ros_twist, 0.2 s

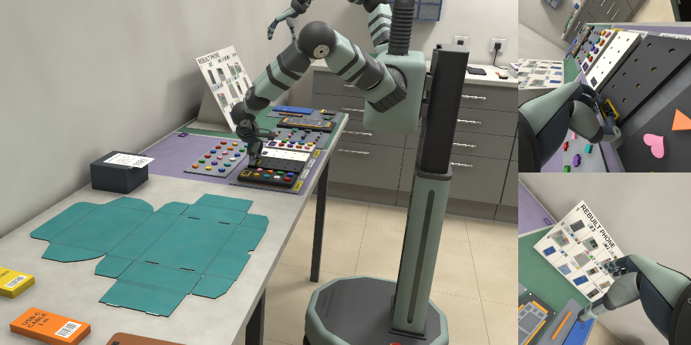R 485 -281 330, 0 0 -100, 100 0 0, 81, tips 13 -10 103, 18 89 104, 3 90 105, -11 90 102. L 420 266 17, 1 0 -100, 0 100 0, 16, tips 14 -19 88, 14 -59 89, 6 -37 62, -9 -34 55. Base. Camera 24 1685 557, 24 -90 -36, -96 -27 4

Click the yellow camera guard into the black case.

right_twist: {linear: {x: 0.002, y: 0.000, z: -0.001}, angular: {x: 0.00, y: 0.00, z: 0.00}}
right_gripper: {position: 0.081}
right_thumb: {thumb_x: 0.000, thumb_y: 0.000, thumb_z: 0.000}
right_index: {index_x: 0.000, index_y: 0.000, index_z: 0.000}
right_middle: {middle_x: 0.000, middle_y: 0.000, middle_z: 0.000}
right_ring: {ring_x: 0.000, ring_y: 0.000, ring_z: 0.000}
left_twist: {linear: {x: 0.002, y: 0.000, z: -0.001}, angular: {x: 0.00, y: 0.00, z: 0.00}}
left_gripper: {position: 0.002}
left_thumb: {thumb_x: 0.005, thumb_y: -0.034, thumb_z: -0.012}
left_index: {index_x: 0.006, index_y: 0.028, index_z: -0.012}
left_middle: {middle_x: 0.000, middle_y: 0.000, middle_z: -0.006}
left_ring: {ring_x: 0.000, ring_y: 0.000, ring_z: -0.007}
cmd_vel: {linear: {x: 0.000, y: 0.000}, angular: {z: 0.00}}
